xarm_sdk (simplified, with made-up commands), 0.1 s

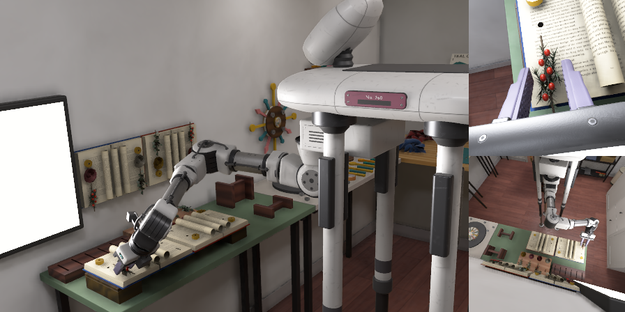R 621 410 95, 70 0 -71, 0 -100 0, 34. Base. Camera -456 1153 723, 64 -73 -25, -76 -65 -5
arm.set_servo_cartesian([621.1, 409.7, 95.4, -179.7, -44.4, -0.5])
arm.set_gripper_position(262)
base.move(0.0, 0.0, 0.0)

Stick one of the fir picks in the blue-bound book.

arm.set_servo_cartesian([621.5, 409.7, 85.2, -179.7, -44.1, -0.4])
arm.set_gripper_position(248)
base.move(-0.2, 0.0, 0.0)
